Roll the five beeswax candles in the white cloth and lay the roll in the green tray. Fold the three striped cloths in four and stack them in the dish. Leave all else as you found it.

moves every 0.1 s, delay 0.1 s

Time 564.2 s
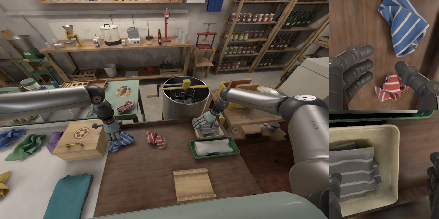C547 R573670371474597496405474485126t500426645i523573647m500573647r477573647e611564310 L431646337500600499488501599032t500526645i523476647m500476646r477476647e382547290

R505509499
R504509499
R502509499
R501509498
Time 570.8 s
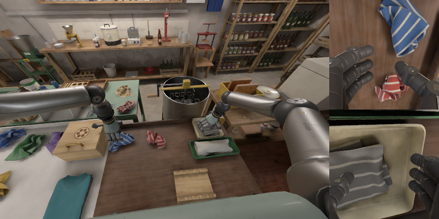C547 R579676372477597496404476482078t500447645i523543646m500542646r477542646e609567311 L431646337500600499488501599032t500526645i523476647m500476646r477476647e382547290

R499498500501500497500t500510500i500488500m500488500r500488500
R499498500501500497500t500510500i500488500m500488500r500488500
R500498500500499498500t500510500i500495500m500495500r500495500
R500498499500499498500t500511500i500495500m500495500r500495500
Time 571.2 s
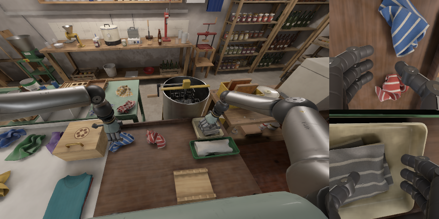C547 R579676373480598496404480482055t500457645i523530646m500529646r477529646e608567312 L431646337500600499488501599032t500526645i523476647m500476646r477476647e382547290

R499498499501499498500t500511500i500497500
R499498500501499497500t500512500
R500498500500499497500t500502500
R499498500500499498500t500504499i500496499m500496499r500497499
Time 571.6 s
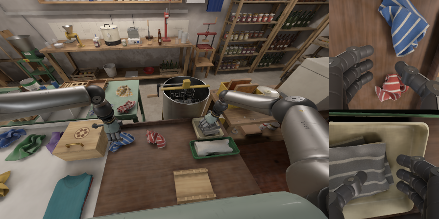C547 R579676373484599497403484480041t500468645i523526646m500526646r477526646e607566313 L431646337500600499488501599032t500526645i523476647m500476646r477476647e382547290

R500499500501499498500t500501500i500499500m500499500r500500501
R500499500501499497500i500501500m500501500r500501500
R500498500t500504500i500499500m500499500r500499500
R499498499500499498500t500501500i500501500m500501500r500501500
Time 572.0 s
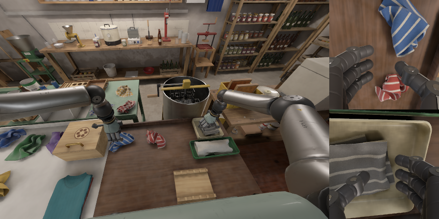C547 R579676374488599497403487478038t500469645i523525646m500525646r477525647e607566313 L431646337500600499488501599032t500526645i523476647m500476646r477476647e382547290

R500498499500499497500t500503500
R499498500501499497500t500503500i500499500m500499500r500498500
R499498500t500501500i500500501m500501500r500500501
R499498499500499499500t500501500m500500501r500499500
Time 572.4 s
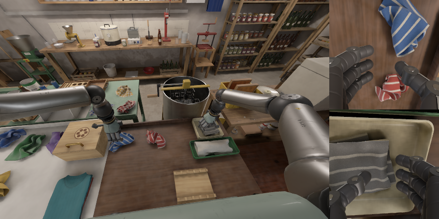C547 R579675374491600498403491477035t500472645i523525646m500525646r477525646e606565314 L431646337500600499488501599032t500526645i523476647m500476646r477476647e382547290

R500499499i500501500r500501500
R500499499500500499500
R500499499
hold
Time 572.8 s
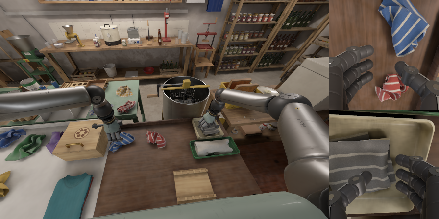C547 R579675374492600498403492476035t500473645i523525646m500525647r477525647e605565314 L431646337500600499488501599032t500526645i523476647m500476646r477476647e382547290

hold
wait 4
R500500499501500499500
R500501499501499498500
R499503499501498497500
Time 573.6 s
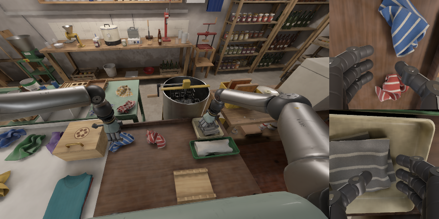C547 R579675374494600498403493476035t500473645i523526646m500525647r477525647e605565315 L431646337500600499488501599032t500526645i523476647m500476646r477476647e382547290

R499504500501498496500
R499505500502498496500
R499506500502498495500
R500506500501498495500
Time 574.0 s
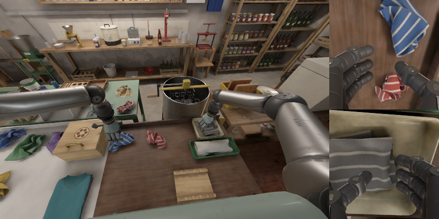C547 R579678375499600500404499473035t500473645i523526646m500525647r477525647e603566316 L431646337500600499488501599032t500526645i523476647m500476646r477476647e382547290

R500505500501498496500
R500503500502499497500
R499502499501499498500
hold
